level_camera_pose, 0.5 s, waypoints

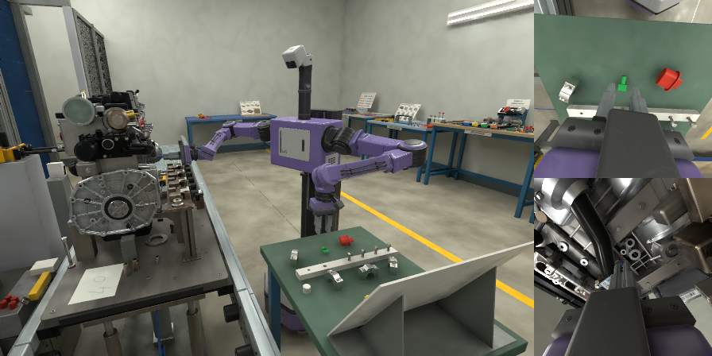R -515 318 1377, -95 0 -33, 16 87 -47, 3. L 199 502 934, 0 100 0, 98 0 20, 29. Base. Camera 587, -1 30 95, 100 2 0
R371579594405500467516587453003 L550625483500600500598500520029 B500500500

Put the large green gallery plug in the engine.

R364580592406500467517587453000 L550633483500600500598500520029
